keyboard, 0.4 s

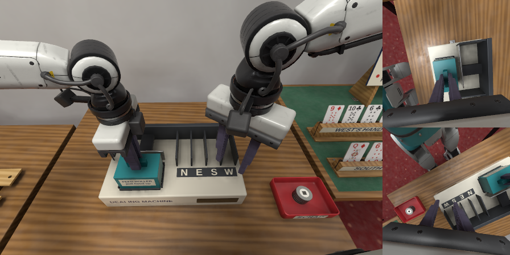R 90 332 210, 0 100 0, -82 0 58, 44. L -141 382 239, 0 100 1, -2 -1 100, 13. Base. Head -11 47. Camera 529, 0 73 69, 100 0 0

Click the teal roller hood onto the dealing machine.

L> d1 r19 x13
